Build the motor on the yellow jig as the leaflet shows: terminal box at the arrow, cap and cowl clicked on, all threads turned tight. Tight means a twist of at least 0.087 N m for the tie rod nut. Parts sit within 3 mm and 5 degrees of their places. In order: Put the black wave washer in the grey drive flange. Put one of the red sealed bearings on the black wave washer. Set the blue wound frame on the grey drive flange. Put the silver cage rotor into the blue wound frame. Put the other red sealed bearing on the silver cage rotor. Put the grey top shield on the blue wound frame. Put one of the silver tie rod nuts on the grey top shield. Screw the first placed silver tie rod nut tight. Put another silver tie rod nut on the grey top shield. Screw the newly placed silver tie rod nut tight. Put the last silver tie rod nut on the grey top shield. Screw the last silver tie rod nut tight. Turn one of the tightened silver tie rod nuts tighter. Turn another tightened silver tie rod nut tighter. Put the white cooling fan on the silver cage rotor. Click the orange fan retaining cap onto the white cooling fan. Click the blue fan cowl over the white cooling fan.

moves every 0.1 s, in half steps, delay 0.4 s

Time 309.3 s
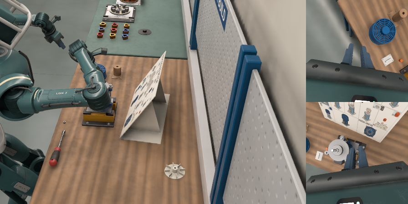C535 R457744636543586526551500414009e462708550 L392763746534586537574500432020e299724730

R469552550500474500500
R482552529500480500500
R491542514502486500500
R496526504502492500500
hold
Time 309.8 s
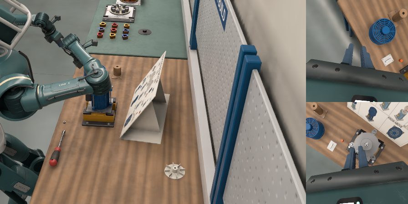C535 R444749658536586535569500428009e462707573 L392763746534586537574500432020e299724730

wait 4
R502498500
hold
R502500500
hold
hold
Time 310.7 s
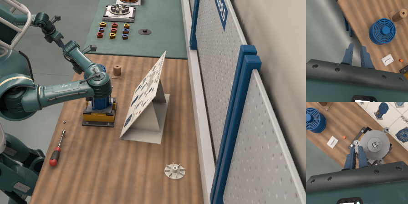C535 R442757661533586539575501434009e462712575 L392763746534586537574500432020e298724730

R508502508
R517504517
R521506523
R519508523
R513510515500500500500
R506512506
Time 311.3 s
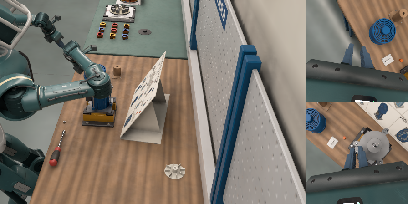C535 R444757662533586539575500434009e462712575 L392763746534586537574500432020e298724730

R502508502
hold
hold
R500502500
R500504500
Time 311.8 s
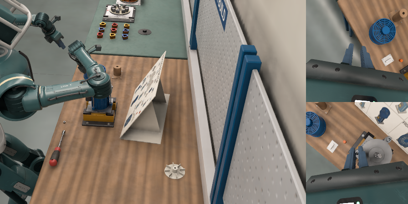C535 R447759666533586538575500434009e462714577 L392763746534586537574500432020e298724730

R500508500
R500510500
R500510500
R500500500
hold
hold
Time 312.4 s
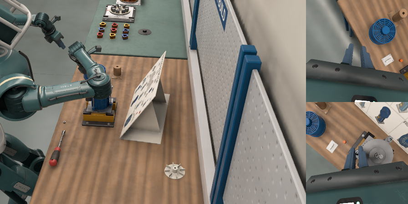C535 R447760666533586539575500434009e462715577 L392763746534586537574500432020e298724730

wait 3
R500500500500500500510
R502500498500500500509
hold
R500500500
hold
hold
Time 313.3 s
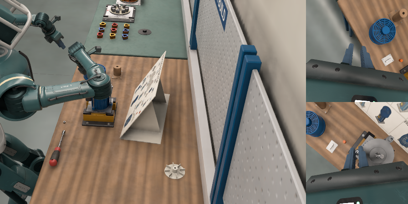C535 R447761666533586539575500434014e462715577 L392763746534586537574500432020e298724730

hold
R500500500496500504500
R498500500492500508500
R498500498485500511500
R498502496481500517500
R498502498477500519500
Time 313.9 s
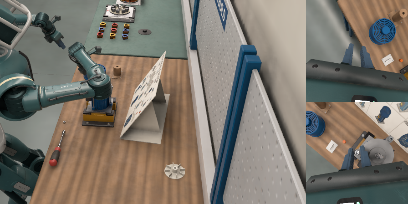C535 R447761666533586538575500434018e462715577 L392763746534586537574500432020e298724730

R498502498475500521500
R498502498475500523500
R498502496477500523500
R496502496479500521500
R496502498479500517500
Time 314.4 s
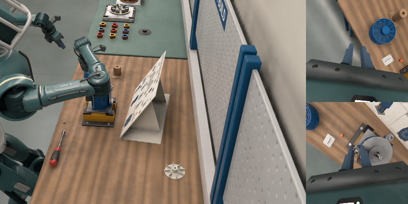C535 R447761666521595524575500434018e461714581 L392763746534586537574500432020e298724730

R498502500483500513500
R498502500489500509500
hold
hold
R502500500
